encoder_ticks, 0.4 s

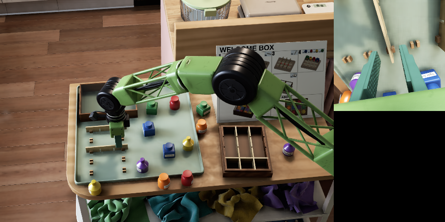R joints -6 54 70 0 55 -29, 1047 101 47, 0 0 -100, 57 -82 0, 34. Torso joints 629. Base. Camera 333 1046 1436, 33 -61 -72, -88 -48 0
1982,2668,2847,2050,2679,1714,34,629,0,0,2048

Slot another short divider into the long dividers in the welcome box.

1973,2703,2797,2048,2692,1727,34,629,0,0,2048
